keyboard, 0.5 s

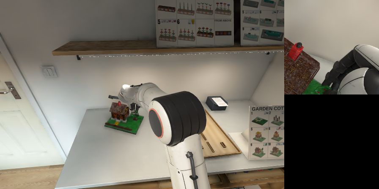R -53 608 718, 1 100 8, 28 -8 96, 0, tips 22 56 176, 34 78 178, 10 78 178, -14 61 80, -31 59 72. Base. Camera 705, 0 54 84, 100 0 0

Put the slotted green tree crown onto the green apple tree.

> z13 thumb 0 -7 0 index 0 6 0 middle 0 6 0 ring 1 -2 7 little -1 -1 6
